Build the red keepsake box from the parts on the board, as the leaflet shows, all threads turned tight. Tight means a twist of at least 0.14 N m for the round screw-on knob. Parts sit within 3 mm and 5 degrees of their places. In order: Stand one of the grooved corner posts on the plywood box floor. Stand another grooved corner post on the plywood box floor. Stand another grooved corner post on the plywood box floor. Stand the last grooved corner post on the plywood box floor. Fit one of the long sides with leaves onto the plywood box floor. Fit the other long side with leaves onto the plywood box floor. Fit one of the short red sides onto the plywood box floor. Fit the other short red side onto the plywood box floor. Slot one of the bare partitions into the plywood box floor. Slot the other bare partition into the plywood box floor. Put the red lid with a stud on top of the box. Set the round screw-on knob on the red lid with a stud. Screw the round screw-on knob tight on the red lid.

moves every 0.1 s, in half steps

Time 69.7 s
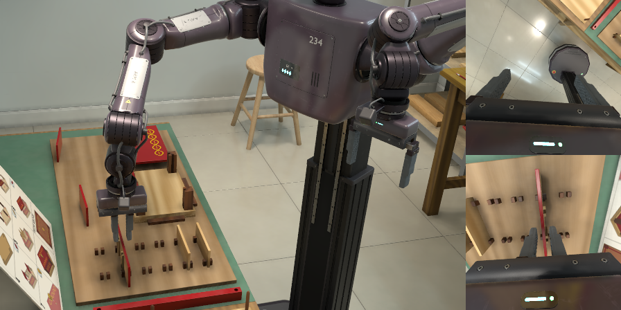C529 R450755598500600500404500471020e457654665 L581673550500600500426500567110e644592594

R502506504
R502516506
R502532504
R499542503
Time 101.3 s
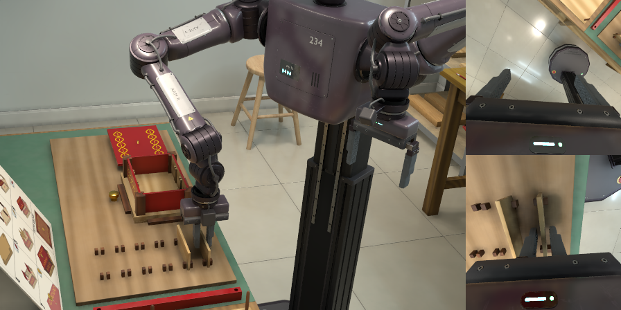C529 R498768613500600500596500529020e459664665 L581673550500600500426500567110e644592594

R501516502
R499506503
hold
hold
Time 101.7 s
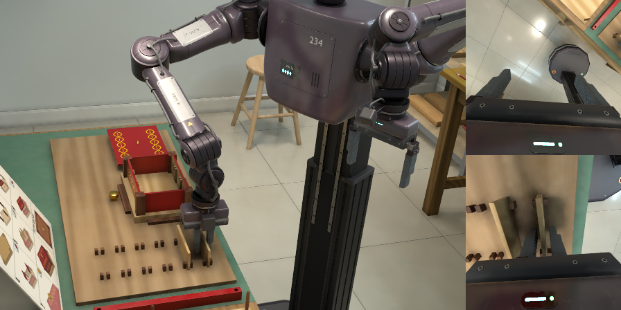C529 R498771613500600500596500529020e460665665 L582673550500600500426500567110e644592594

R502498504499500498480
hold
R499500503500500500500
hold
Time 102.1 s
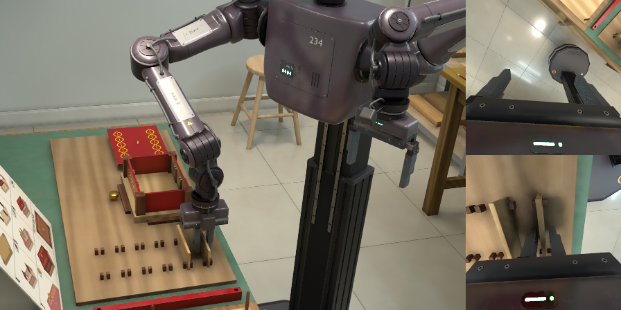C529 R498771613500600500596500529012e459665665 L581673550500600500426500567110e644592594

hold
R501498502
hold
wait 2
R499484503
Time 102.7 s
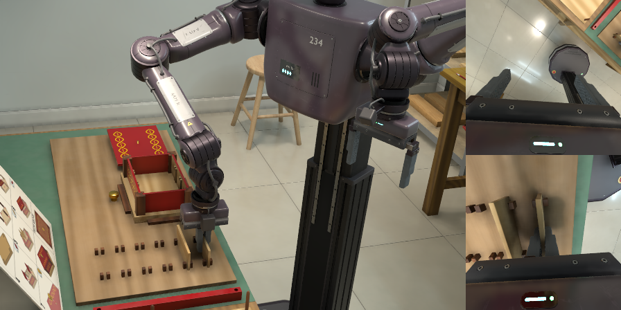C529 R498771613500600500596500529005e460665665 L582673550500600500426500567110e644592594

R500464504500496500500e494476501
R495436513500482500500e485454506
R487416525500464500500
R470420552500446500500
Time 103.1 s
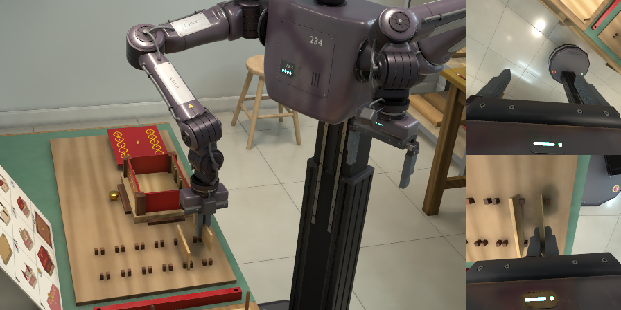C529 R497758615500600500591500543005e456656668 L582673550500600500426500567110e644592594

R457438577500434500500
R448458592502426499500
R444474598502422499500
R444484598500420500500e480466602
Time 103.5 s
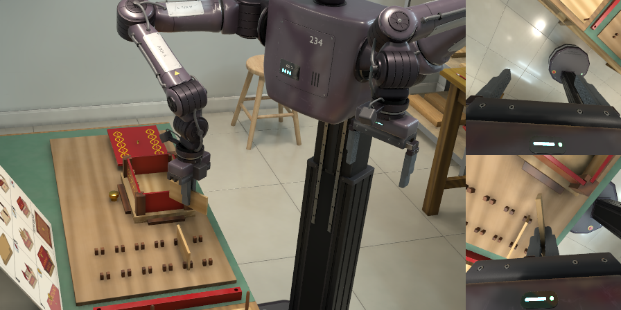C529 R486747634500600500555500584005e448646688 L581673550500600500426500567110e644592594

R446490597500420500500
R444494598500422500500
R444498598500426500500
R451502588500438500500e518514614
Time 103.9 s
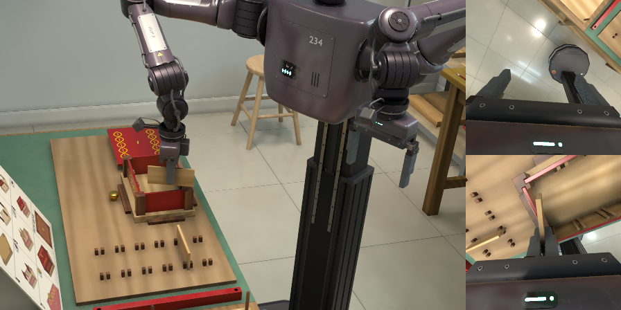C529 R473746655500600500498500600005e447642716 L581673550500600500426500567110e644592594

R458504574501452502500
R469508555501468502500
R483510531500482500500
R493508514500492500500e507508517
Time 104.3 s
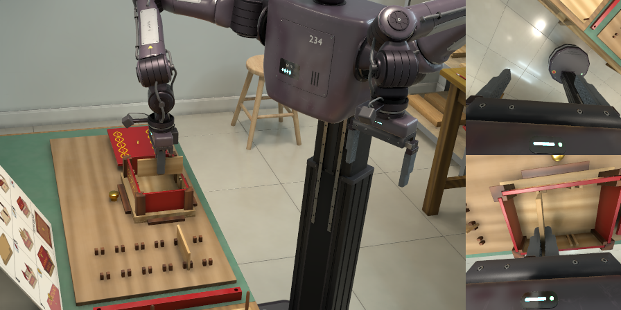C529 R466748667500600500474500596005e452645732 L581673551500600500426500567110e644591593

R498504505501496502500e502510506
hold
R503500501500500500500
hold
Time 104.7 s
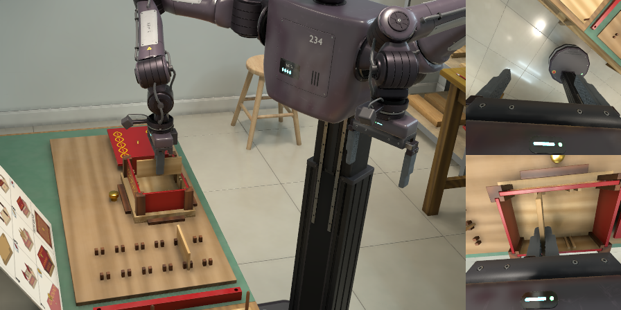C529 R465749668500600500471500596005e452646733 L581673550500600500426500567110e644591593

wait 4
R502498499
hold
hold
R503500501
hold
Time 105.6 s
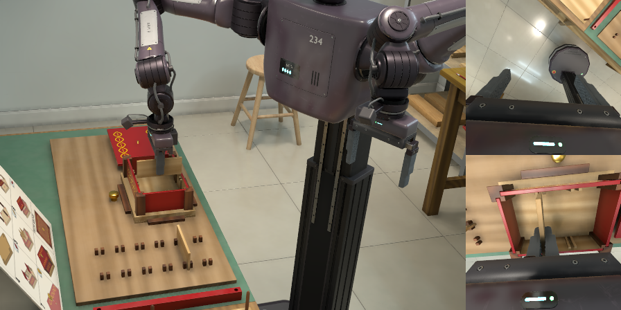C529 R466749668500600500471500596005e452646732 L581673550500600500426500567110e644591593

R501502502
R501506502
R501510502
R501514502
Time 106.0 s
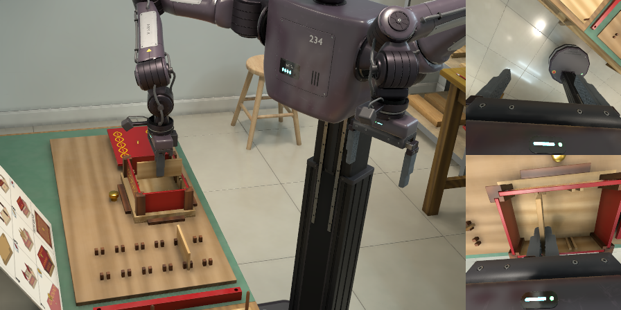C529 R466750668500600500471500596005e452647732 L581673550500600500426500567110e644591593

R501514502
R500514500
R501510502
hold
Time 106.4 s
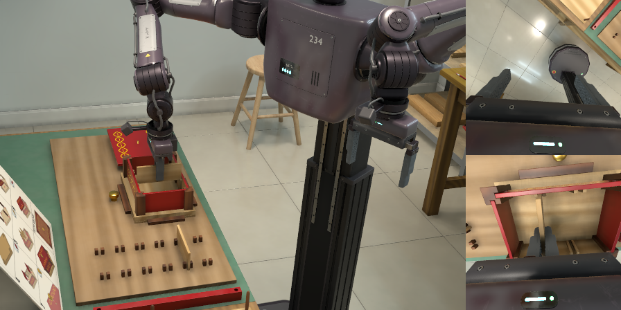C529 R465753668500600500471500596005e451648731 L581673550500600500426500567110e644591593

R503500501
hold
hold
R501508502
R501518502
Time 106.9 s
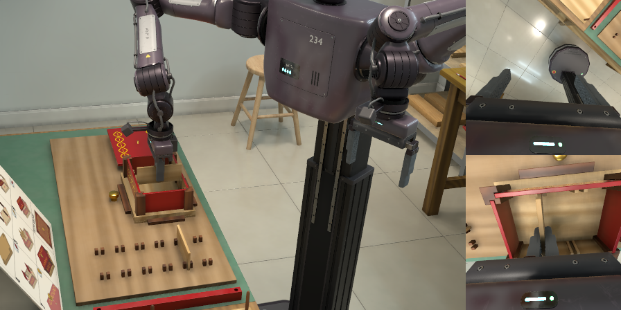C529 R466754668500600500471500596005e451648730 L581673550500600500426500567110e644591593

R501526502
R501532502
R501536502
R503534501
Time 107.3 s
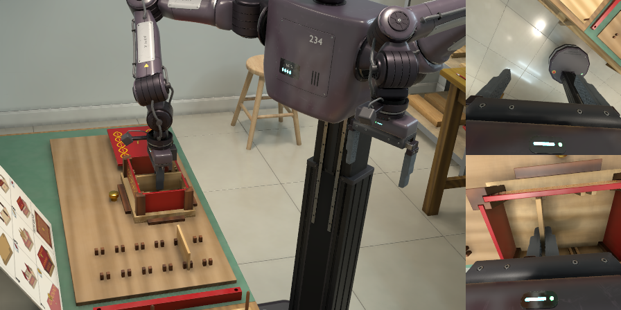C529 R465762668500600501471499596005e450650727 L581673550500600500426500567110e644591593

R503524501
R501514502e500512496
R501508502e500510500
Re500506500
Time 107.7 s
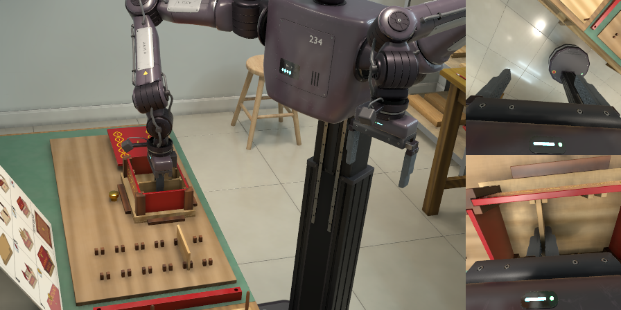C529 R465766668500600500471500596005e450652726 L581673550500600500426500567110e644592593

hold
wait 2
R503500501500500500515
hold
hold
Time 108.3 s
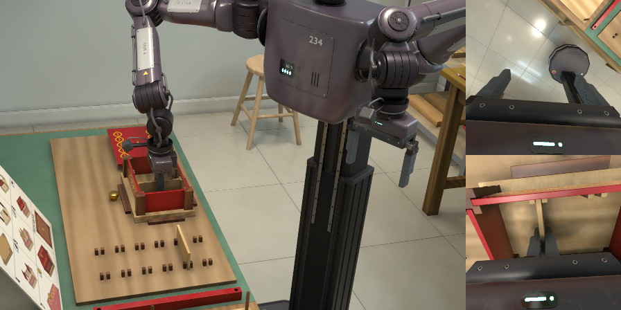C529 R466766668500600500471500596005e450653726 L581673550500600500426500567110e644592593

hold
hold
hold
hold
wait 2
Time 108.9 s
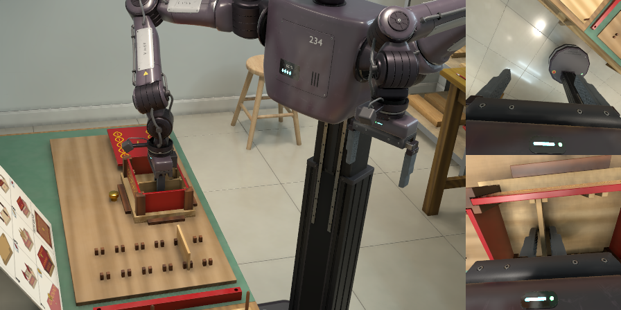C529 R466766668500600500471500596020e450653726 L581673550500600500426500567110e644592593

R501484502
R500464500
R502434495500506500500
R509416481500516500500
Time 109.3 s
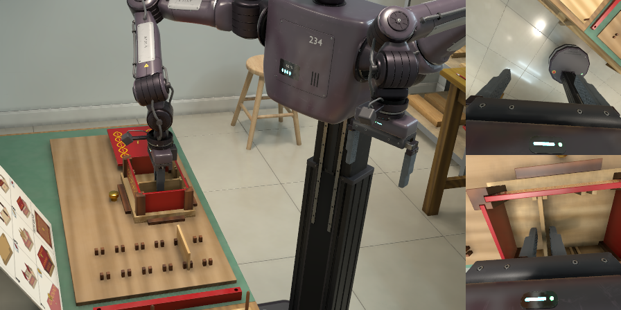C529 R466758667500600500473500596020e451650729 L581673550500600500426500567110e644592593

R522434445500540500500
R533462410502562499500
R537482393502576499500e474498372
R540492390500582500500
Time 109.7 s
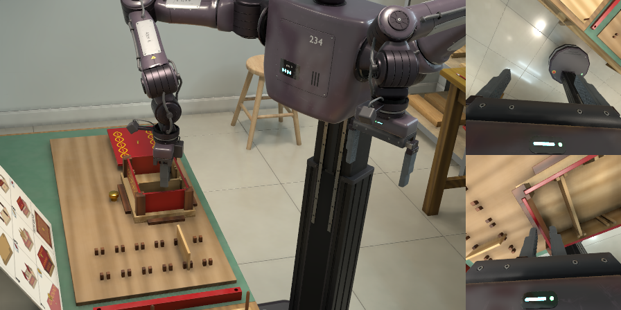C529 R471748653500600500507500600020e447649712 L581673551500600500426500567110e644592593

R540498394500586500500
R540502400500588500500
R540504400498586501500
R538510401498582501500e526512393
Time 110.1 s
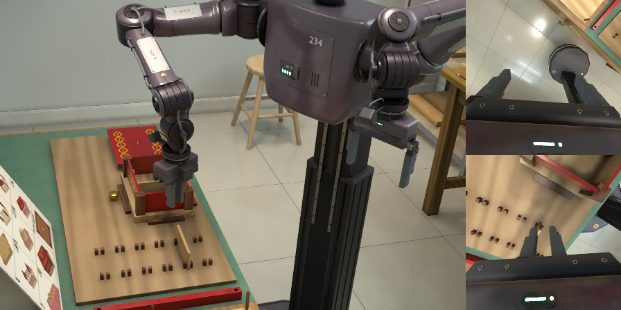C529 R480748626500600500572500569020e448654687 L581673550500600500426500567110e644592594

R533520410500570500500e532506402
R525528426500554500500e533516423
R516532456498534501500e524524455
R506528484498520501500e513518479
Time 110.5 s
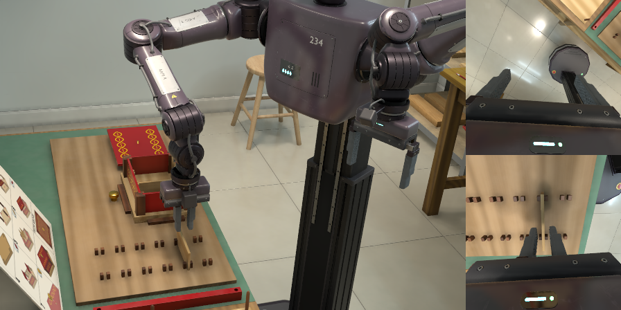C529 R486754609500600501594500534020e455657670 L582673550500600500426500567110e644591593

R500516500e506512493
R500506504498504501500e502508499
R499502503e501500497
Re501500497
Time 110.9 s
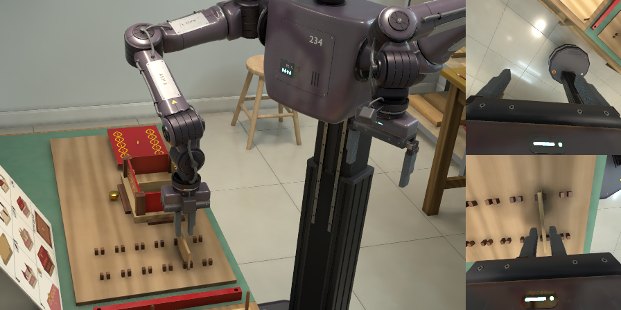C529 R486757609500600500596500529020e456658669 L581673550500600500426500567110e644592594

hold
hold
hold
hold
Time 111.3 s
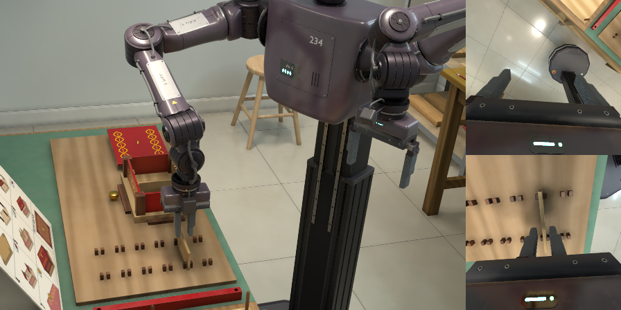C529 R486757609500600500596500529020e455658669 L582673550500600500426500567110e644592594

R500498504
R498498505
hold
hold
